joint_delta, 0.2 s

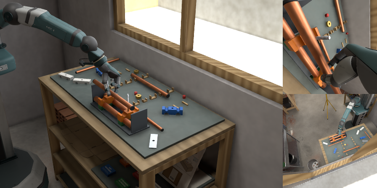R joints -38 58 57 31 -64, 665 450 140, 51 -28 -81, 5 95 -30, 8, tips 16 29 124, 17 60 125, 6 45 63. Torso joints 611. Base. Camera 1819 -240 853, -71 52 -47, 59 80 -1

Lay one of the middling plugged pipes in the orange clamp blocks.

R499524510462500492t502514496i502485495m500500500 B500500500
